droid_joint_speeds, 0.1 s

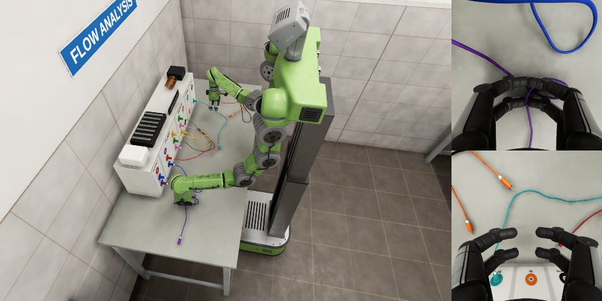R joints 28 -21 67 56 134 129 14, 428 -382 117, 0 1 -100, -2 100 1, 26, tips 18 -21 131, 18 21 131, -18 21 130, -18 -21 130. L joints 18 -4 23 75 149 118 132, 454 279 7, 3 -15 -99, -99 -16 0, 0, tips 18 6 132, 18 -4 133, -18 -8 131, -18 8 131. Torso joints 848. Base. Camera 124 901 1284, 11 -62 -78, -98 -18 0

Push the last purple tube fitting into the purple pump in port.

[0.00, 0.00, 0.00, 0.00, 0.00, 0.00, 0.00, 0.79, 0.000, 0.000, 0.000, 0.000, 0.000, 0.000, 0.000, 0.000, 0.000, 0.000, 0.000, 0.000, 0.00, 0.00, 0.00, 0.00, 0.00, 0.00, 0.00, 1.00, 0.000, 0.080, 0.010, 0.000, -0.090, 0.020, 0.000, -0.080, 0.010, 0.000, 0.070, 0.010, 0.000, 0.000, 0.000, 0.00]
